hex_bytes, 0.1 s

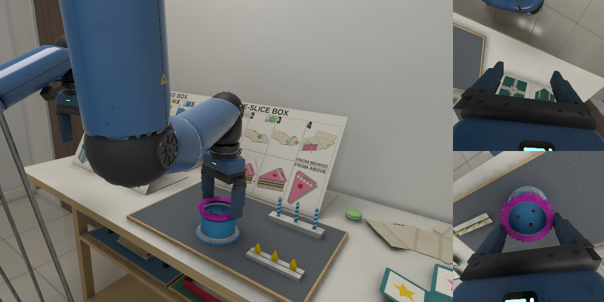R 3 329 621, 0 100 0, -66 0 75, 92. L -375 226 754, 0 100 0, -92 0 40, 94. Base. Camera 413, 1 30 95, 100 -4 0

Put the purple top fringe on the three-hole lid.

7FE7F481D8008008000E7800800800800800800000800800800
